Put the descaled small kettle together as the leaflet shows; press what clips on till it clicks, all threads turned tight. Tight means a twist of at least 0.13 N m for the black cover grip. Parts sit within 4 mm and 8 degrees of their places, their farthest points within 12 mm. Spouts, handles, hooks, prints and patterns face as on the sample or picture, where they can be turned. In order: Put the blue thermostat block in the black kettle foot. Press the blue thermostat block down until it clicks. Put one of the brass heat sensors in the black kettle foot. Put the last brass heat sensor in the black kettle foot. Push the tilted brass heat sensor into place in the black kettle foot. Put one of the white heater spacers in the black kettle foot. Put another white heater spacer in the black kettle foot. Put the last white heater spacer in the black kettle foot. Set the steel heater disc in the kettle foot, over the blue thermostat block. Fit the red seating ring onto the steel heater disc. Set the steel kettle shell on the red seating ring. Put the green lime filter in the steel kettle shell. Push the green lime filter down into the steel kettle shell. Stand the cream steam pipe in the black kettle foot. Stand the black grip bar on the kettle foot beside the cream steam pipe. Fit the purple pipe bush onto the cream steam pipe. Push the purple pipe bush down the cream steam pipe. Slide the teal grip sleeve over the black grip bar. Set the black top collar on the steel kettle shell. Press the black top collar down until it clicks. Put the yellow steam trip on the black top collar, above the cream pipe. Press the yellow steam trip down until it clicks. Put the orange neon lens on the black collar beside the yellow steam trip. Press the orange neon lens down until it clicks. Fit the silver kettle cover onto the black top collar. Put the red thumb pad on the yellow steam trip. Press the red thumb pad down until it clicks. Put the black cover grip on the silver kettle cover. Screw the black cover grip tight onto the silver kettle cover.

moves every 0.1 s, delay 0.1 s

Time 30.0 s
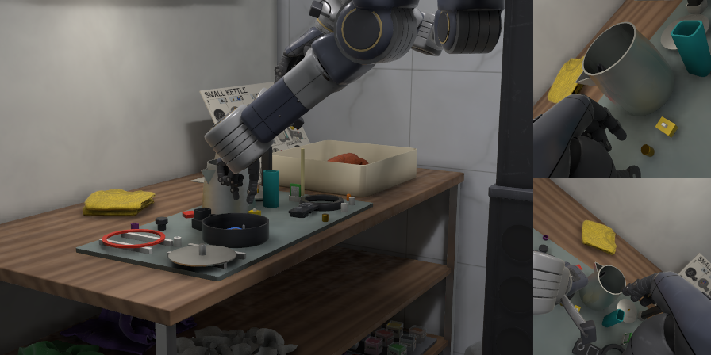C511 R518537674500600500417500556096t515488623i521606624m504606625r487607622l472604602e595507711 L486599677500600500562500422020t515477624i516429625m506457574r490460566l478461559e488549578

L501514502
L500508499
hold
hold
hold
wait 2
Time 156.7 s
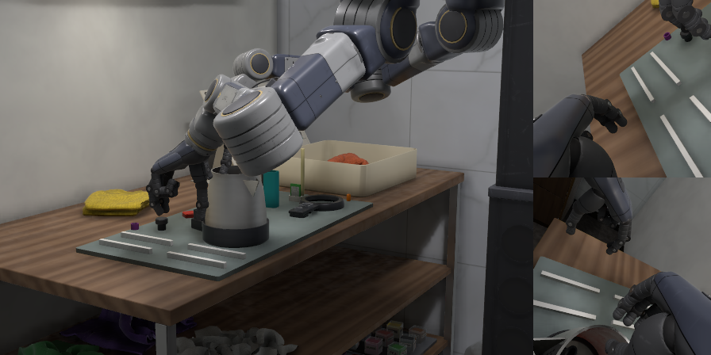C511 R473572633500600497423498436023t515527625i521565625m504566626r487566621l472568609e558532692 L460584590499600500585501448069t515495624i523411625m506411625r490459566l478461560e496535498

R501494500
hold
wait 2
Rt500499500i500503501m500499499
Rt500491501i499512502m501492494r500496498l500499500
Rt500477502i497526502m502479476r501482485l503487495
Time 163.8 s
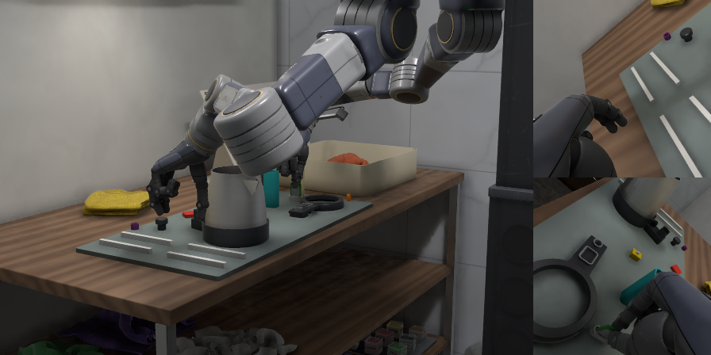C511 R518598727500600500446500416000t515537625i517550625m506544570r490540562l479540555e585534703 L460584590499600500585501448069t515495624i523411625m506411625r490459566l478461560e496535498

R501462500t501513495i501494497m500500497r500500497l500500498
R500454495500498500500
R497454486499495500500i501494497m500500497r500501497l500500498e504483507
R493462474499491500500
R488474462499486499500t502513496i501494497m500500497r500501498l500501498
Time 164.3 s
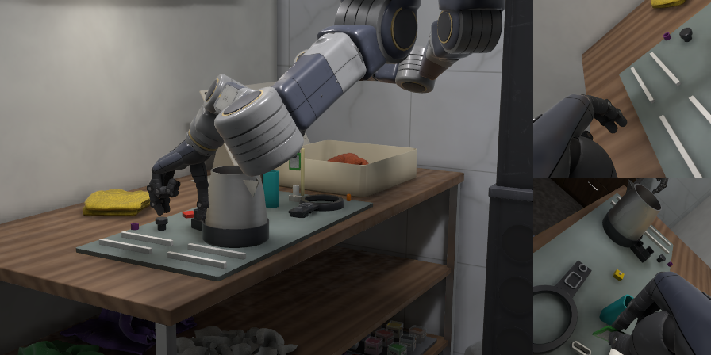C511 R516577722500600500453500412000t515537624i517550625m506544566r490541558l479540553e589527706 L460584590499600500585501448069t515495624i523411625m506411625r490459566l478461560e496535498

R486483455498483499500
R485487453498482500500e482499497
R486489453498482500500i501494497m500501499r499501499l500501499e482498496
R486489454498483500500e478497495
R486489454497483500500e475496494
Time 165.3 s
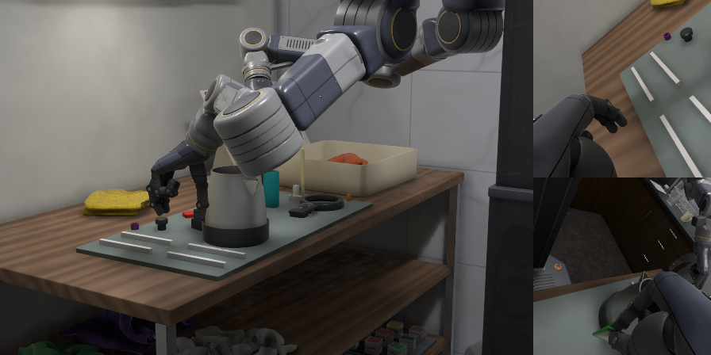C511 R499564671503600494518493402000t515537624i517550625m506545563r490542556l478542551e564525699 L460584590499600500585501448069t515495624i523411625m506411625r490459566l478461560e495535498

R486489453498482500500e465489480
R486489454498483500500e464490476
R486490454498483500500e464490472
R487491454498482500500e464489468
R488501458498484500500
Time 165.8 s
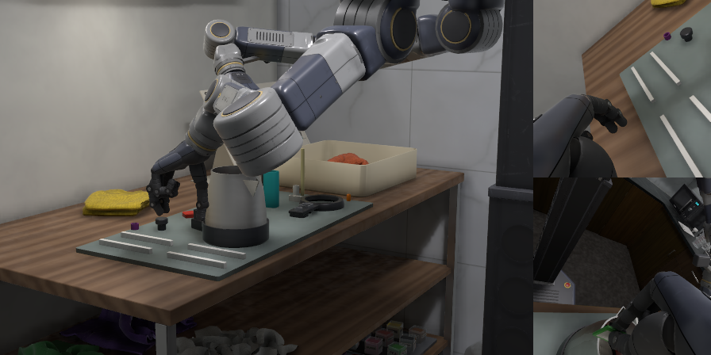C511 R491558646506599492550490414000t515537624i517550625m506545563r490543556l478542551e544519685 L460584590499600500585501448069t515495624i523411625m506411625r490459566l478461560e496535498

R490518466498487500500
R495526477499491500500
R499522490
R501514499500499501500
hold
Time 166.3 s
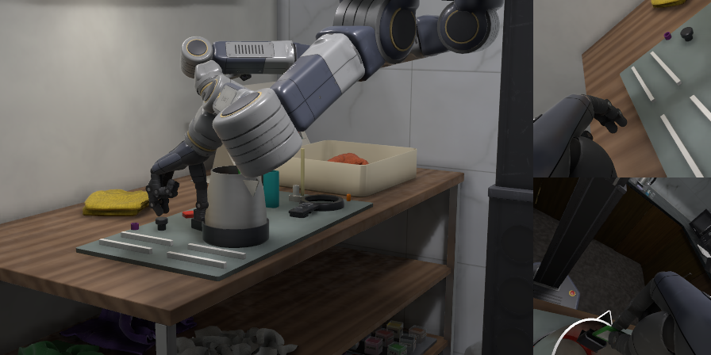C511 R487568635508599491562488422000t515537624i517550625m506545563r490543556l478542551e537522674 L460584590499600500585501448069t515495624i523411625m506411625r490459566l478461560e495535498

hold
hold
hold
hold
R502500501
hold
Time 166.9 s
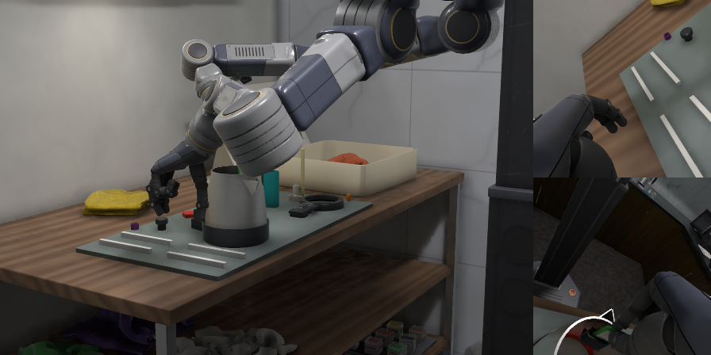C511 R487568635507599491562489422000t515537624i517550625m506545563r490543556l478542551e537522674 L460584590499600500585501448069t515495624i523411625m506411625r490459566l478461560e496535498

hold
R502499501
hold
Rt504514495i501495497
hold
R502499499500502501500
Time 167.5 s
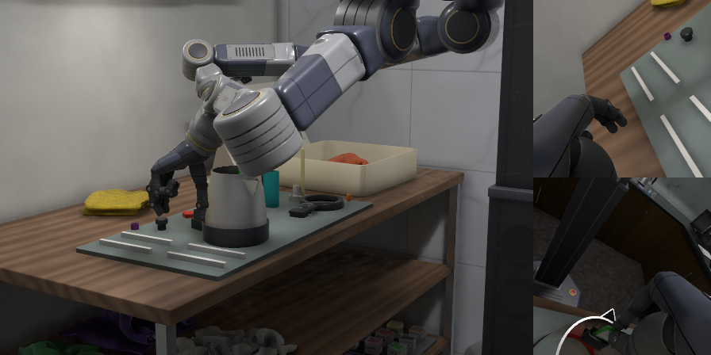C511 R487569635507599491562489422000t515537624i517550625m506545563r490543556l478542551e538522675 L460584590499600500585501448069t515495624i523411625m506411625r490459566l478461560e496535498

R503499499501504501500
R504499498501507502500
R504498498502509502500
R503498498502508502500
R502499498501505502500
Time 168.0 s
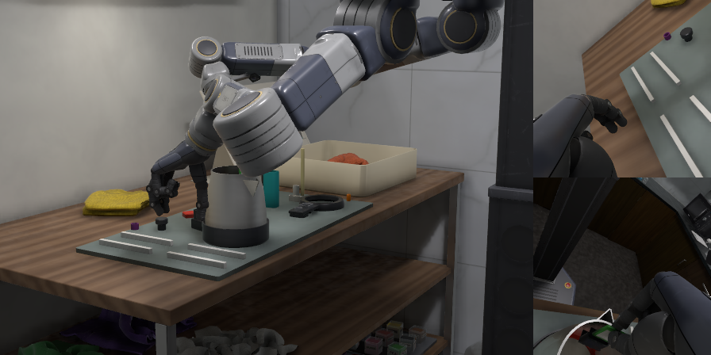C511 R488568634503600493552493415000t516537624i517550625m506545563r490543556l478542551e541524679 L460584590499600500585501448069t515495624i523411625m506411625r490459566l478461560e496535498

R502499499500503501500e502498504
hold
hold
hold
R502502501499498500500
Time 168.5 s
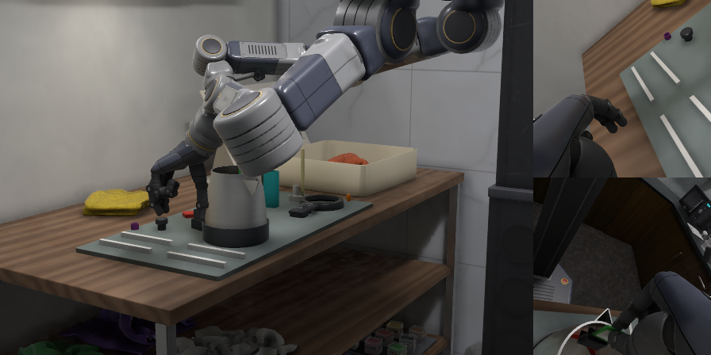C511 R488568634502600493550493413000t516537624i517550625m506545563r490543556l478542551e542524681 L460584590499600500585501448069t515495624i523411625m506411625r490459566l478461560e496535498

R501505501499497500500
R501506500
R502507500
hold
R502502501500500500500
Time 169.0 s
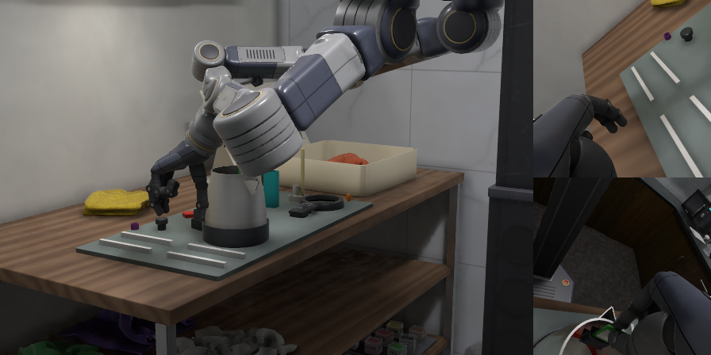C511 R488570634503600493552492415000t516537624i517550625m506545563r490543556l478542551e542525680 L460584590499600500585501448069t515495624i523411625m506411625r490459566l478461560e496535498

hold
hold
R501500500
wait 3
R502499500
hold
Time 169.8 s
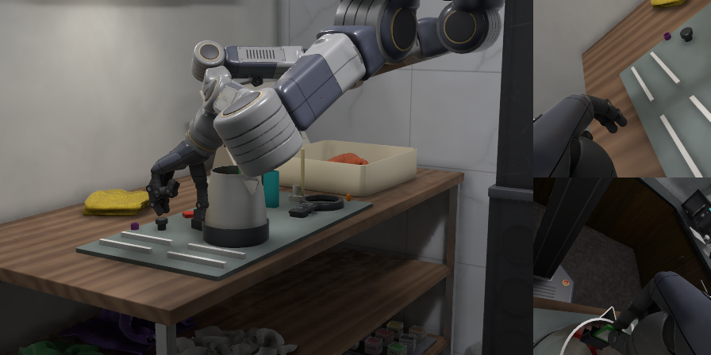C511 R488570634503600493552492415000t516537624i517551625m506545563r490543556l478542551e542525679 L460584590499600500585501448069t515495624i523411625m506411625r490459566l478461560e495535498

hold
hold
Rt503513496i501495498
R501501501t501506498i500498499
R501502501t500499500i500501500
Rt500499500i500502501
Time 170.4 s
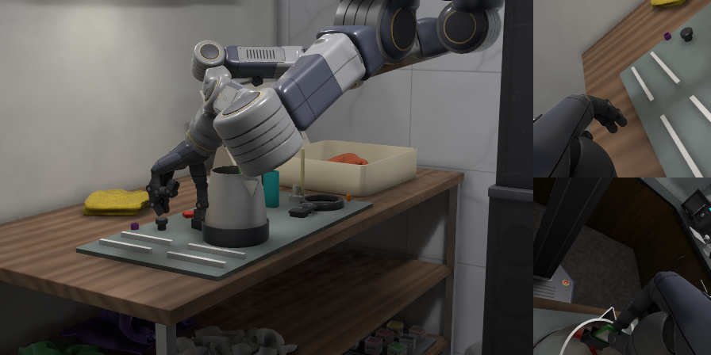C511 R488570634503600492552492415000t515536624i517550625m506545563r490543556l478542551e542525679 L460584590499600500585501448069t515495624i523411625m506411625r490459566l478461560e496535498

Rt500498500i499504501
R502501500t501497499i499505501
Rt501493499i498515501m500499503r500499502l500499502
Rt500494500m500499507r500497504l500499503
Rt499498500i499507499m500498507r500498506l501498506
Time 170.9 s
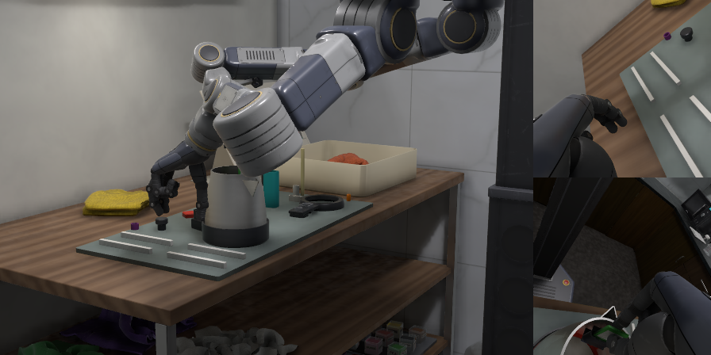C511 R488571634503600493552492415006t516530624i516559627m506544565r490542557l478541552e542525679 L460584590499600500585501448069t515495624i523411625m506411625r490459566l478461560e495535498

Rt499503501i500499499m500500504r500499504l501499503
Rt499505500m500500502
R501496500m500500502r500500502l500500502
R502491501t500502500m500500502
R504488498502500501500m500500502r500500502
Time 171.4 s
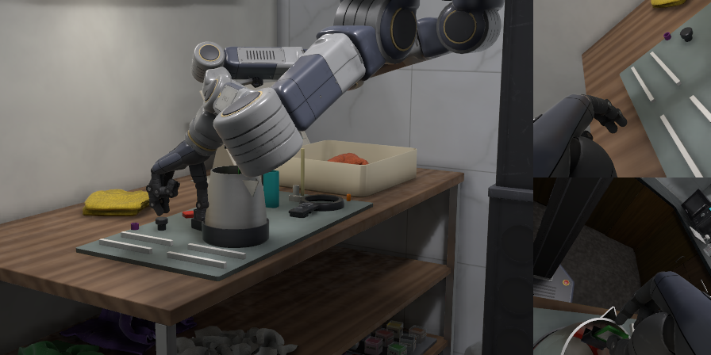C511 R488570634503600493552492415004t515533624i515561626m507543572r490540563l478540557e542525680 L460584590499600500585501448069t515495624i523411625m506411625r490459566l478461560e496535498

R506489494504500502500m500500502r500500502l500500501
R506492492505500502500r500500502l500500501
R506496493505500502500
R504499496
Rl501499501
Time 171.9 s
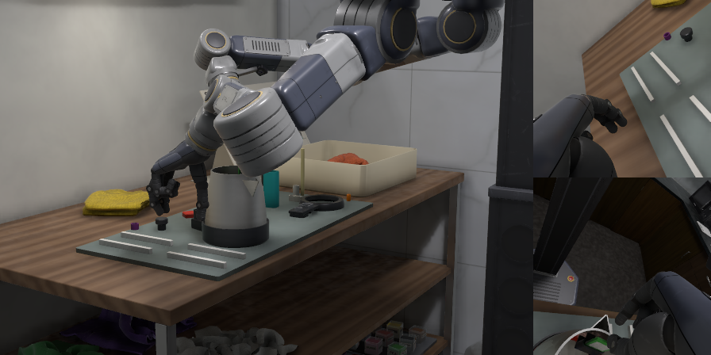C511 R490566631500600500552500415004t515533624i515561626m507543574r490540566l478540559e542523681 L460584590499600500585501448069t515495624i523411625m506411625r490459566l478461560e496535498

R502500500500500500500
hold
hold
R501502500
R501507500
R501511500
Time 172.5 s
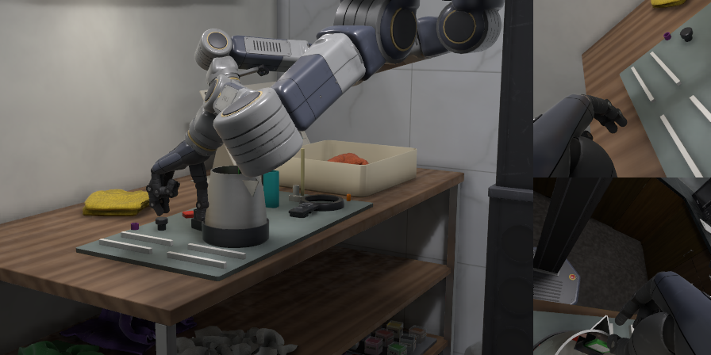C511 R490567631500600500552500415003t515534624i515561626m507543574r490540566l479539559e542524680 L460584590499600500585501448069t515495624i523411625m506411625r490459566l478461560e496535498

R501515500
R501515501t499498500
R501515501
R501511501
Rt499496501
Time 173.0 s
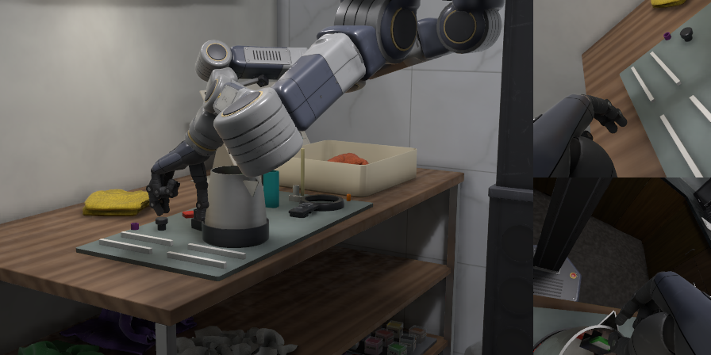C511 R490572631499600500552501415001t515536623i515561626m507543574r490540566l479539559e543526680 L460584590499600500585501448069t515495624i523411625m506411625r490459566l478461560e495535498

R502505500e499498500
R501501500t500495502
R501498501t500495502
R501494501t500495502
R502493500t500497501
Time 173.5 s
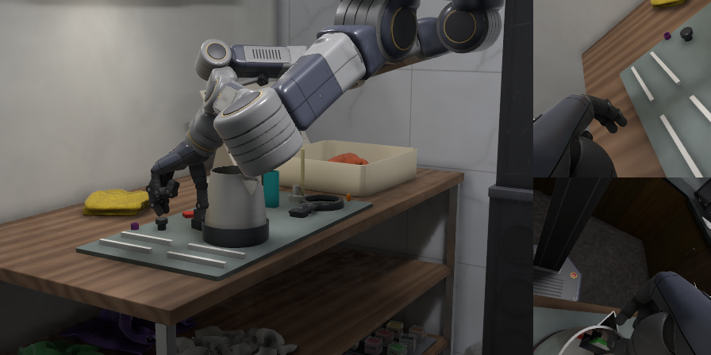C511 R489571631500600500552501415006t515531625i515561626m507543574r490540566l479539559e542525680 L460584590499600500585501448069t515495624i523411625m506411625r490459566l478461560e495535498

Rt500501500
Rt500503499
hold
hold
R502496503500501500500t500493500i499507500
R503491506500502500500
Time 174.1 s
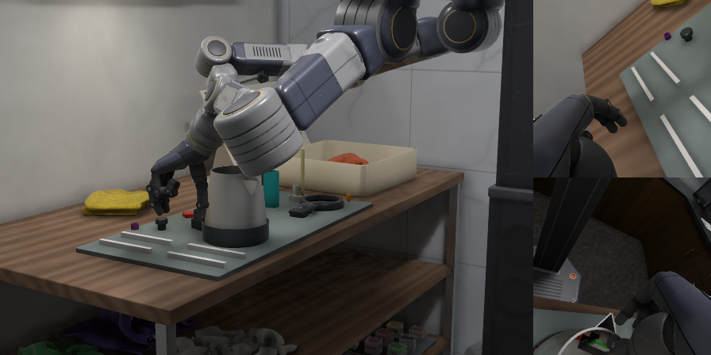C511 R490570631500600500552500415004t515533624i515561626m507543574r490540566l479539559e543525681 L460584590499600500585501448069t515495624i523411625m506411625r490459566l478461560e496535498

R507491518500507500500i500506500
R512497534500513500500
R515501546500517500500e532506530
R516503550500518500500e535505529
R516503549500518500500e536506524
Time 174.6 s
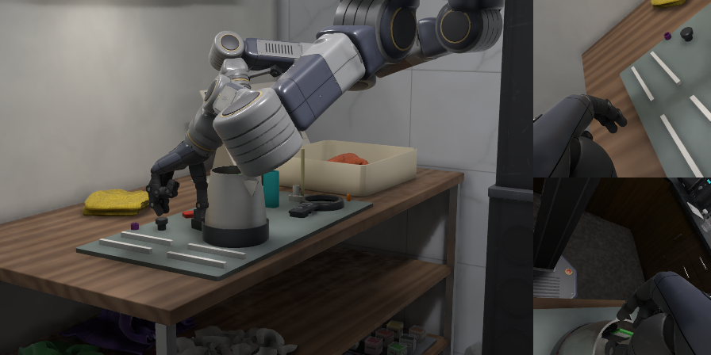C511 R494568647500600501533501406015t515526625i515568626m507543574r490540566l479539559e556527693 L460584590499600500585501448069t515495624i523411625m506411625r490459566l478461560e495536498

R516502548500518500500e536506520
R516502549500518500500e535505517
R516502549500518500500e533503515
R515502549500518500500
R515502549501518500500
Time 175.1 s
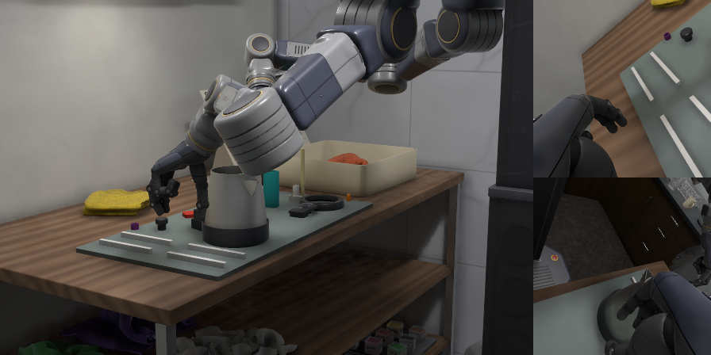C511 R503570674500600500499500400015t515526625i515568626m507543574r490540566l479539559e576529702 L460584590499600500585501448069t515495624i523411625m506411625r490459566l478461560e496535498

R515503549501518500500
R516503549500518500500e524500506
R516502548500518500500e522497506
R516502548500518500500e519496505
R515502549500518500500e515496503
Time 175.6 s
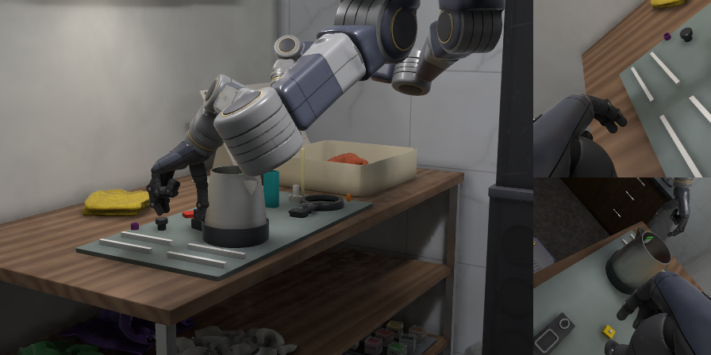C511 R511571702500600500464500407015t515526625i515568626m507543574r490540566l479539559e590529706 L460584590499600500585501448069t515495624i523411625m506411625r490459566l478461560e496535498

R515502549501518500500e512496503
R515502548501518500500e509495503
R515502548500519500500e506494503
R515502547500518500500e502492503
R515502546501517500500
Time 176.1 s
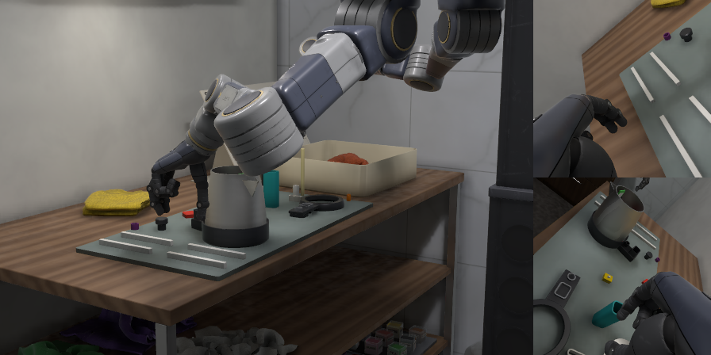C511 R519573729500600499434499425015t515526625i515568626m507543574r490540566l479539559e595527707 L460584590499600500585501448069t515495624i523411625m506411625r490459566l478461560e496535498

R511503536501514500500
R507507521501508500500
R503506509501504500500
hold
R501499499
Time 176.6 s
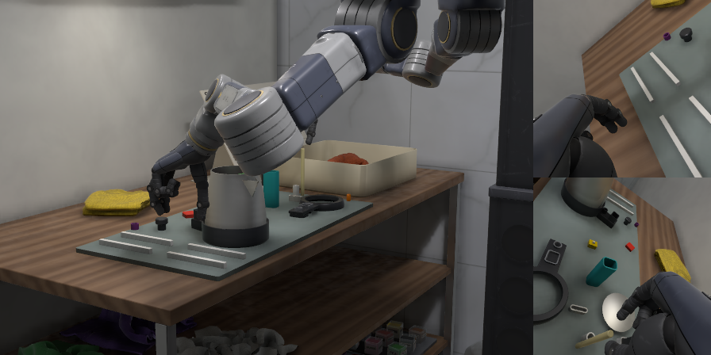C511 R523576743500600500422500438015t515526625i515568626m507543574r490540566l479539559e594525707 L460584590499600500585501448069t515495624i523411625m506411625r490459566l478461560e496535498

hold
hold
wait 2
R500500497
hold
hold
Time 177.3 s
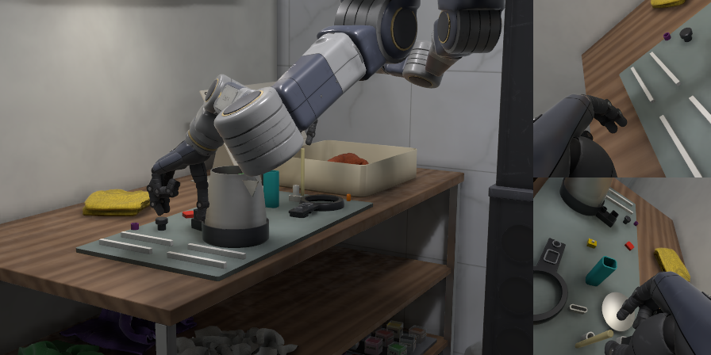C511 R523576743500600500422500438015t515526625i515568626m507543574r490540566l479539559e594526707 L460584590499600500585501448069t515495624i523411625m506411625r490459566l478461560e496535498

Rt501502500i500498500
R501503499t501505499i500496499
R501507500t501509498i501492498m500500498r500501498l500500498
R500510500t500503499i500497499m500501500r500501500l501500500
R500511500t500504499i500495499m500501499r500500499l500500499
R501510500t500506498i501493498m500500497r500500497l500500498
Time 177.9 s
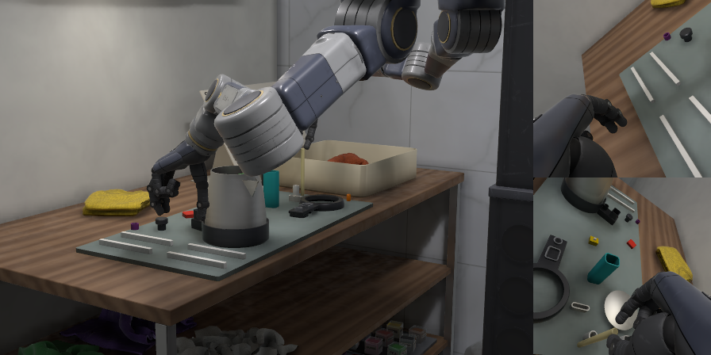C511 R523580743500600500422500438005t516532623i516562624m507544573r490541565l479539559e593527707 L460584590499600500585501448069t515495624i523411625m506411625r490459566l478461560e496535498

R501508499t500507498i501492498r500500497l500500497
R501504499t499495502i499506502m499500502r500500502l500500502
Rt499492503i498509503m499500502r500500502l500500502
Rt499492502i498508502m500500502r500500502
Rt500497500i499502500m500500502r500500501l500500501
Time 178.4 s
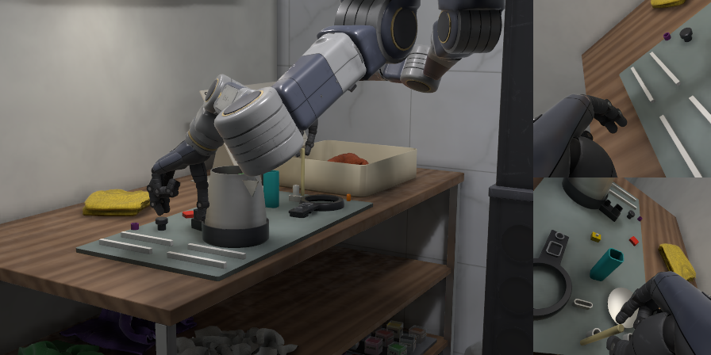C511 R523582743500600500422500438010t515529625i515565626m506544573r490540565l478539559e592528706 L460584590499600500585501448069t515495624i523411625m506411625r490459566l478461560e496535498

Rt501500500
Ri500499500m500500501
Rt500506500i500495500
Ri501494500
Rt500506500i501494500
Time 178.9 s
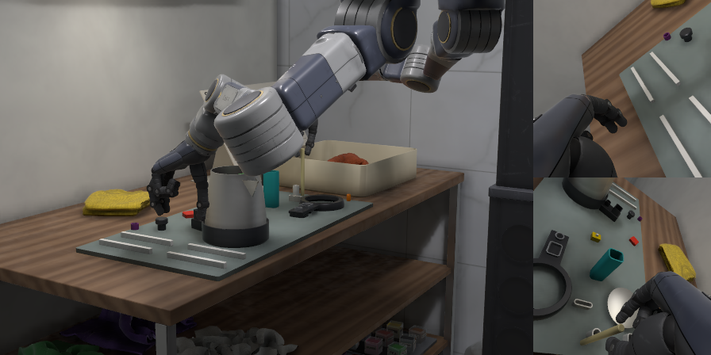C511 R523582743500600500422500438005t515532625i515561626m506543574r490540566l478539560e592528706 L460584590499600500585501448069t515495624i523411625m506411625r490459566l478461560e496535498

Rt500505500i501494500
Rt500505500i501494500
Rt500503500
Rt500505498i500495498m500500499
Rt501509496i501491496m500500497r500500498l501500498
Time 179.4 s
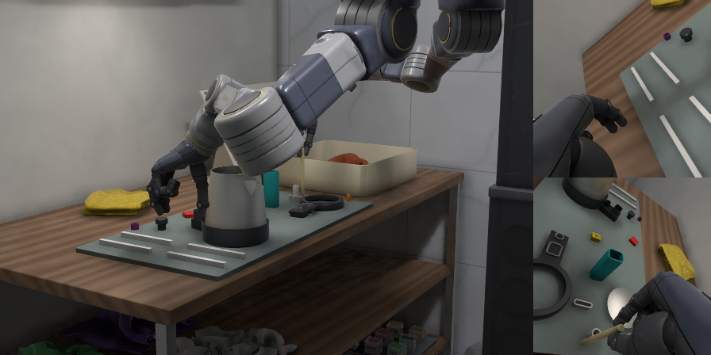C511 R523582743500600500422500438000t515536625i516556626m506543574r490540566l478539560e592528706 L460584590499600500585501448069t515495624i523411625m506411625r490459566l478461560e496535498

Rt502513495i502488495r500500497
Rt501512496i502489496m500500497l501501497
R501495499i502489496m500500497r500500497
R501488499m500500497r500500497l501500498
R501475499m500500497r500500497l500500498
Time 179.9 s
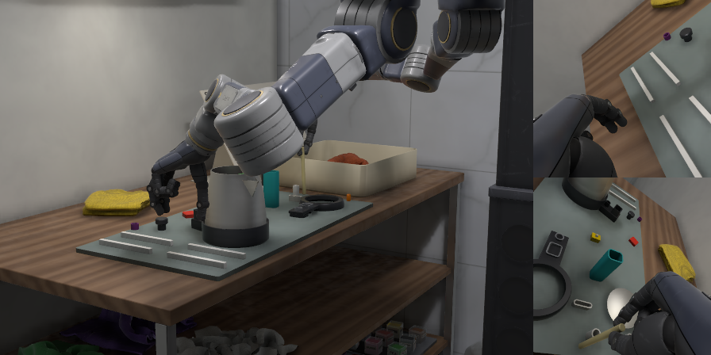C511 R523580743500600500422500438000t515537624i516556626m506544569r490540562l479540556e593527707 L460584590499600500585501448069t515495624i523411625m506411625r490459566l478461560e496535498

R500461499e502481507
R500452498m500500497r500500497l500500498
R500448497
R495453489t502511497m500500497r500501497l500501498
R487464476
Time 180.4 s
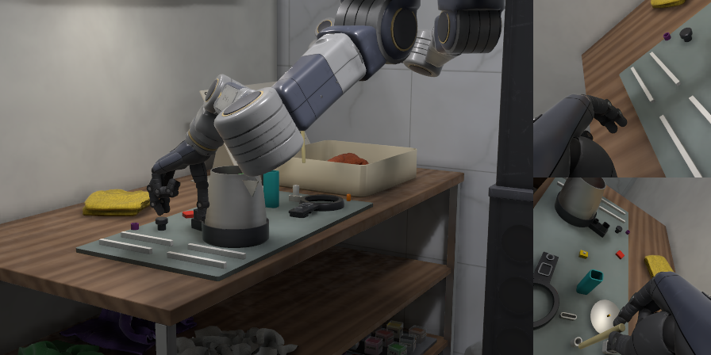C511 R522556741500600500422500438000t515537624i516556626m506544565r490540558l479540553e595518710 L460584590499600500585501448069t515495624i523411625m506411625r490459566l478461560e495535498

R480480465e500497501
R475496458m500501498r499501499l500501499e499505499
R474507456e494512498
R474511455e492514497
R474510456r500502499e489511497
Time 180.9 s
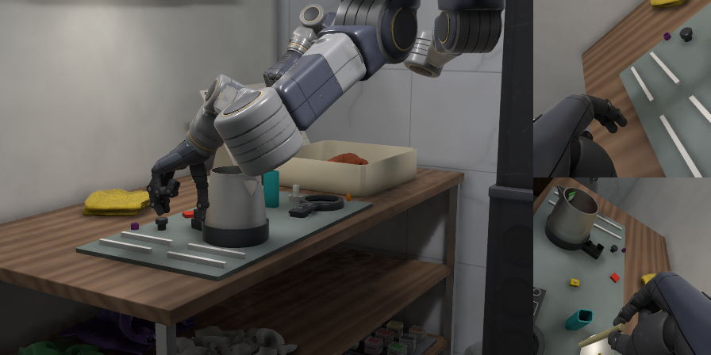C511 R508554720501600500422501438000t515537624i516556626m507545563r490542556l478542551e594521709 L460584590499600500585501448069t515495624i523411625m506411625r490459566l478461560e495535498

R474510456e487510496
R475511456500500500500e485509496
R475510455e482509495
R475510456e480507495
R474510456e478505494
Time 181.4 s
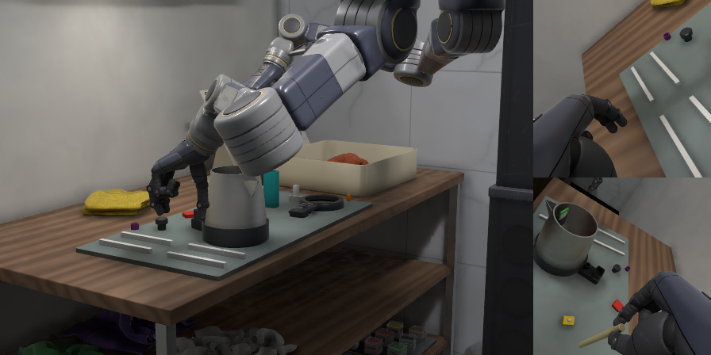C511 R493560696501600500422501438000t515537624i516556626m507545563r490543556l478542551e586526706 L460584590499600500585501448069t515495624i523411625m506411625r490459566l478461560e495535498

R474510456e476504493
R475510456e475503492
R475510457e474504490
R475510457e472504488
R475510457e471502487
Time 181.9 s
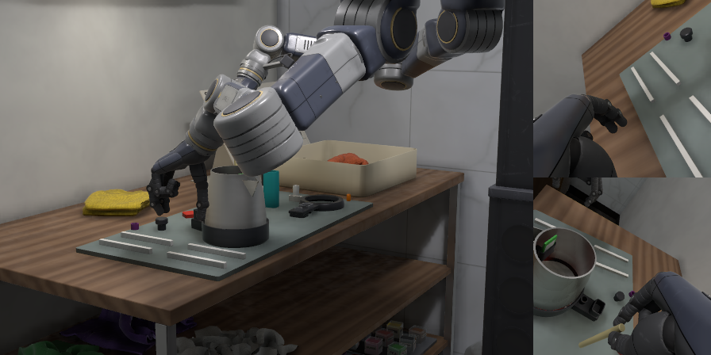C511 R479566672501600500422501438000t515537624i516556626m507545563r490543556l478542551e572527702 L460584590499600500585501448069t515495624i523411625m506411625r490459566l478461560e496535498

R476510458e471501486
R481510467e476501487
R489510480
R496508491
R500504497
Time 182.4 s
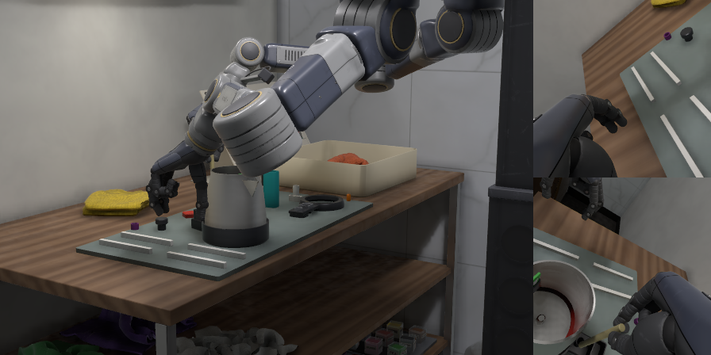C511 R469572657501600500422501438000t515537624i516556626m507545563r490543556l478542551e562528696 L460584590499600500585501448069t515495624i523411625m506411625r490459566l478461560e496535498

hold
hold
hold
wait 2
R502499501
hold
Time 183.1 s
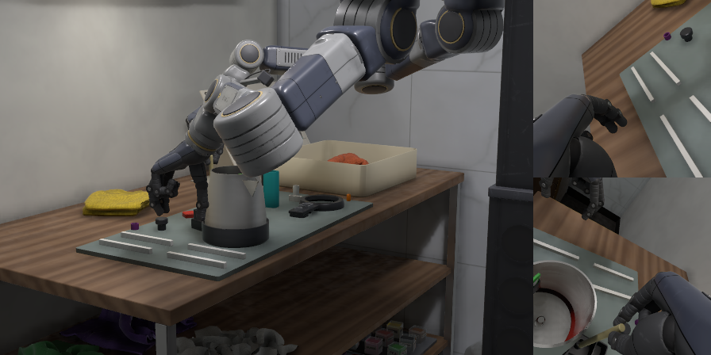C511 R469572657501600500422501438000t515537624i516556626m507545563r490543556l478542551e562529696 L460584590499600500585501448069t515495624i523411625m506411625r490459566l478461560e496535498

R502499501
hold
hold
R502501499499500502500
R502503499498500504500
R502506500
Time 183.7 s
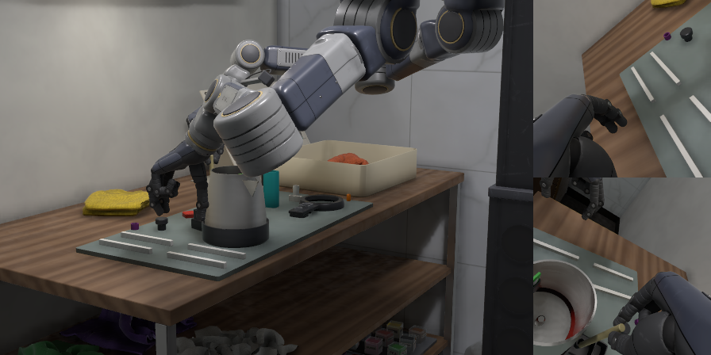C511 R469572657499600499422498438000t515537624i516556626m507545563r490543556l478542551e563530696 L460584590499600500585501448069t515495624i523411625m506411625r490459566l478461560e496535498

R502508500499500501500
R502509500
R502508500
R501505500
hold
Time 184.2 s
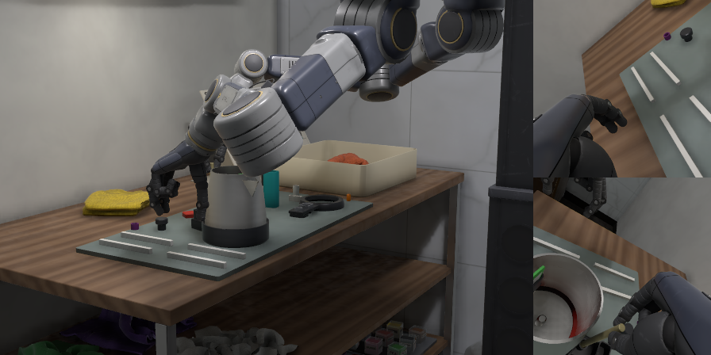C511 R470577657497600498422496438000t515537624i516556626m507545563r490543556l478542551e564533695 L460584590499600500585501448069t515495624i523411625m506411625r490459566l478461560e496535498

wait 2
Rt501506498i501494498
Rt499500500i500499500
Rt500498500i500501500
Rt500497500i500503500
Rt501497500i500504500
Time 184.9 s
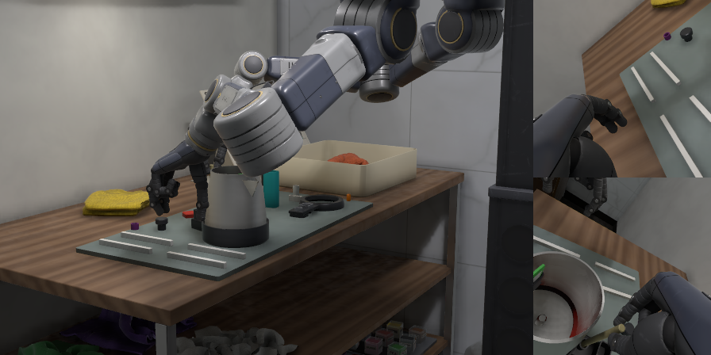C511 R469577657497600498422496438002t515534625i516558626m507545563r490543556l478542551e564533695 L460584590499600500585501448069t515495624i523411625m506411625r490459566l478461560e496535498

Rt500493500i499508500m500500502r500499502l500499501
Rt500486500i499515500m500497504r500496504l500498504
Rt500487500i499514500m500500505r500499505l500499503
Rt500491500m500500504r500499503l501499506
Rm500500506r500501504
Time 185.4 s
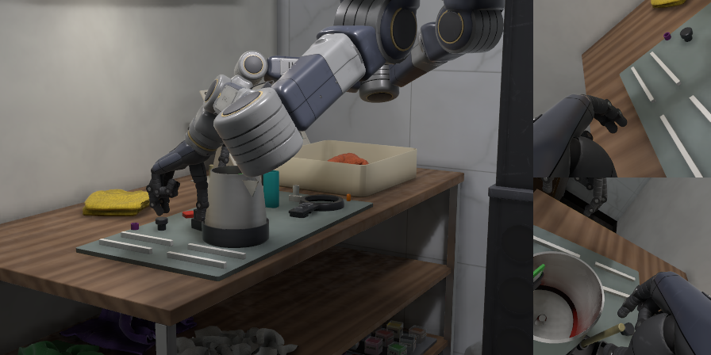C511 R469577657497600498422496438024t515520625i515574626m507544568r490541561l478540555e564533695 L460584590499600500585501448069t515495624i523411625m506411625r490459566l478461560e496535498

Rm500500506l501499504
Rr500501503
Rr500500502
hold
R502498500r500499501
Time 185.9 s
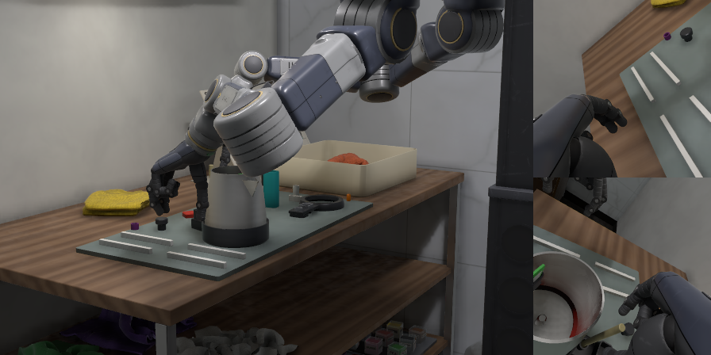C511 R469577657497600498422496438026t515518625i515575626m507544574r490541565l479539559e564533695 L460584590499600500585501448069t515495624i523411625m506411625r490459566l478461560e496535498

R502495500r500499501
R501490500
R501484500
R504484509500503499500
R509488525500510499500e513493510
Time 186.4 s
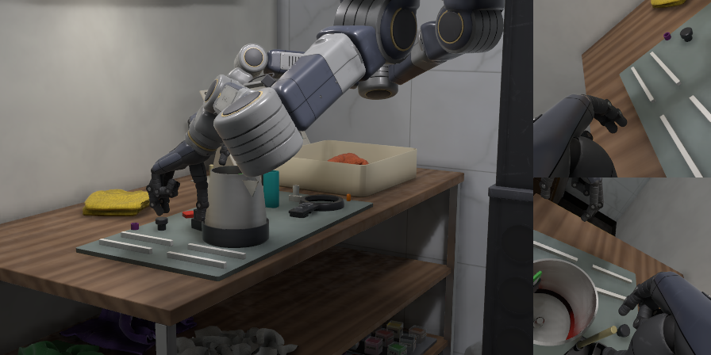C511 R470571658498600498421497439026t515518625i515575626m507544574r490540566l479539559e564531697 L460584590499600500585501448069t515495624i523411625m506411625r490459566l478461560e496535498

R513493539500515500500e523497513
R516499547500518500500e527499513
R517502549499519499500e528501511
R517502549500519499500e526500509
R517502548500518499500e524501507
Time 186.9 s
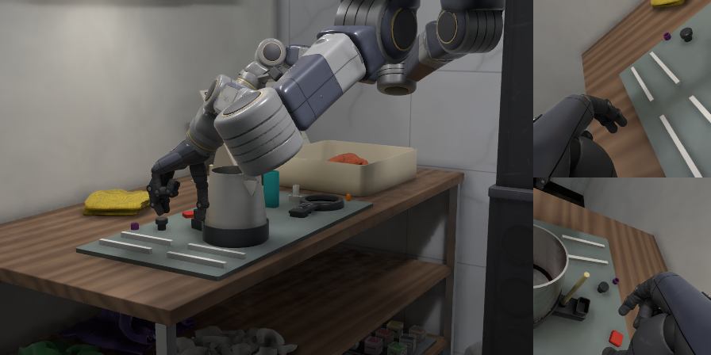C511 R478570683498600498405498468026t515518625i515575626m507544574r490540566l479539559e579530703 L460584590499600500585501448069t515495624i523411625m506411625r490459566l478461560e496535498

R516501548500518500500e522501505
R516501548500519500500e520500504
R516502548500519499500e517498504
R517502548501519499500e514498503
R516501548501519499500e513499502
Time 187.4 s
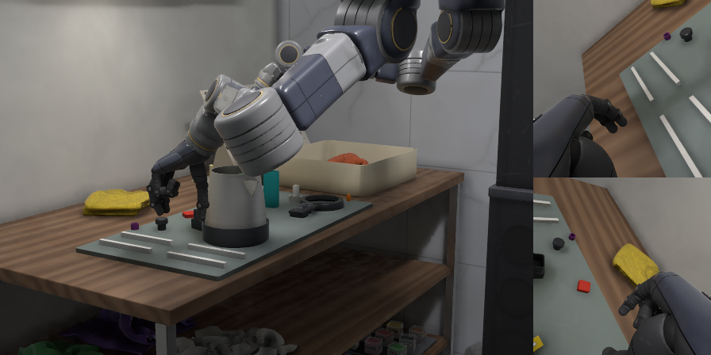C511 R486572710499600499400499504026t515518625i515575626m507544574r490540566l479539559e590530706 L460584590499600500585501448069t515495624i523411625m506411625r490459566l478461560e496535498

R516502548500519499500e510497502
R516502548500519500500e509497502
R516501548501518500500e506495502
R516501548501518499500e502495502
R516501548500519499500e499494502
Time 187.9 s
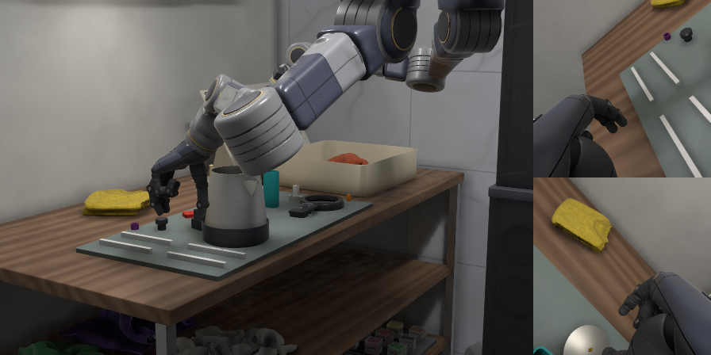C511 R495573737499600499408500538026t515518625i515575626m507544574r490540566l479539559e595528707 L460584590499600500585501448069t515495624i523411625m506411625r490459566l478461560e496535498

R516502546500518499500e497494502
R513503537501515500500
R508506523501510500500
R504506511
R502502503501501500500
